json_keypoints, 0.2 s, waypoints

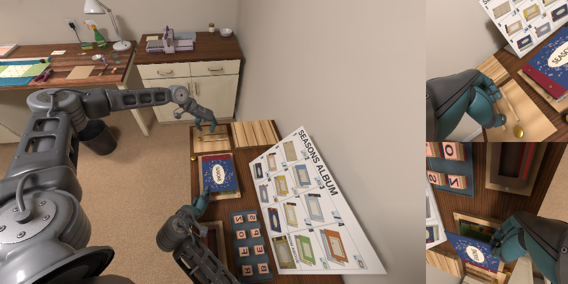R 338 233 41, 90 43 -9, -6 -9 -99, 0, tips 14 39 124, 25 52 125, 5 53 124, -10 43 56. L 526 453 78, 0 0 -100, -75 66 0, 33, tips 15 -23 124, 24 -70 125, 6 -71 125, -10 -40 66. Base. Head 48 55. Camera 209 54 686, 39 43 -82, 74 -67 0
{"right": {"points": [230.6, 181.7, 51.7, 339.0, 234.2, 50.6, 337.8, 232.4, 30.7], "thumb": [14.1, 39.3, 123.8], "index": [25.2, 51.9, 124.9], "middle": [5.4, 53.2, 124.2], "ring": [-10.1, 42.9, 55.8]}, "left": {"points": [525.8, 453.6, 198.4, 505.8, 470.7, 78.4, 545.4, 436.1, 78.3], "thumb": [15.0, -23.0, 124.5], "index": [24.1, -70.4, 125.2], "middle": [6.4, -70.6, 125.4], "ring": [-9.9, -40.0, 65.7]}, "base": [0.0, 0.0, 0.000], "head": [0.832, 0.953]}

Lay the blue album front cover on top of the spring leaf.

{"right": {"points": [231.1, 182.5, 56.4, 339.6, 235.1, 54.0, 337.6, 232.7, 30.3], "thumb": [14.2, 35.8, 123.3], "index": [24.1, 56.5, 124.9], "middle": [4.9, 57.3, 124.3], "ring": [-10.1, 43.0, 55.8]}, "left": {"points": [519.7, 460.2, 198.4, 496.5, 474.6, 78.4, 542.5, 445.4, 78.4], "thumb": [15.1, -21.8, 124.4], "index": [24.1, -71.4, 125.1], "middle": [6.4, -71.6, 125.4], "ring": [-9.9, -40.0, 65.8]}, "base": [0.1, 0.0, 0.000]}
